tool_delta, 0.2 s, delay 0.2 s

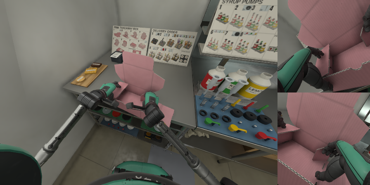R 34 455 349, -19 89 42, 29 -36 89, 58, tips 15 9 124, 21 81 125, 4 84 125, -12 85 122, -28 87 109. L -149 438 391, 6 93 36, -26 37 -89, 92, tips 11 3 125, 24 -105 124, 6 -104 124, -10 -42 58, -22 -40 53. Base. Head 7 42. Camera 508, 0 73 68, 100 1 0

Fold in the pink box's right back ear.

R509516512501501498502t500500500i501503500m500500500r500500500l500500500 L500507517493500500485t503495501i500509503m500509502r500500500l500500500 B500500500
